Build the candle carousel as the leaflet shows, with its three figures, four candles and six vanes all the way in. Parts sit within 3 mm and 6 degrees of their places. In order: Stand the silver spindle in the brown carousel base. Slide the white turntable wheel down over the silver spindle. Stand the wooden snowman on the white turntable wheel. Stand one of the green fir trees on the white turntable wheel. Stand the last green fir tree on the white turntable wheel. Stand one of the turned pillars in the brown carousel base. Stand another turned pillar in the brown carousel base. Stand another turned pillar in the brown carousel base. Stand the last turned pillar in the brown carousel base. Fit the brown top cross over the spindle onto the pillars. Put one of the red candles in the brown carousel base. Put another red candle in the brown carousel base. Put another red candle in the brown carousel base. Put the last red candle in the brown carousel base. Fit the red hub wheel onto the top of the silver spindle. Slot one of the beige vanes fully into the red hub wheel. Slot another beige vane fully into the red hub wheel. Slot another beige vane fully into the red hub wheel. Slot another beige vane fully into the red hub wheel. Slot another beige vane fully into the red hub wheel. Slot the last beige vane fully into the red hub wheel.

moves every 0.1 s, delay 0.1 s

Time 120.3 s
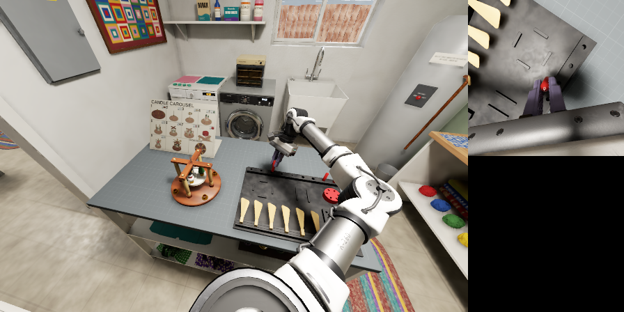C542 R542629380476596484447501585011e573580301

R438502504500500501500
R438502504
R439502504
R439502503
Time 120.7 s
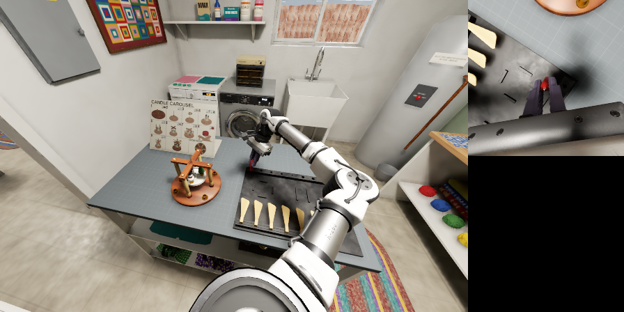C542 R517630382475596484447501585011e567581308

R439503504
R439504504
R443505503
R450505502
